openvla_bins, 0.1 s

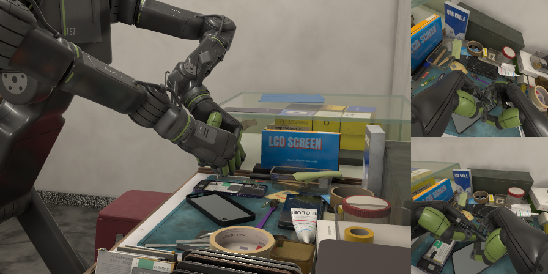R 39 62 936, 19 65 74, 96 3 -28, 9, tips 17 25 107, 19 54 109, 6 44 74, -10 40 66, -21 39 59. L 36 36 945, -9 76 -64, -93 -29 -21, 2, tips 17 -34 124, 16 -56 126, 6 -45 62, -10 -44 55, -20 -38 54. Base. Camera 349, -1 -98 -21

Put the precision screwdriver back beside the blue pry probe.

128 128 128 128 128 128 0 128 134 126 129 123 124 128 128 126 128 128 126 128 128 127 128 128 128 128 128 128 0 128 128 128 128 128 128 128 128 128 128 128 128 128 128 128 128 128 128
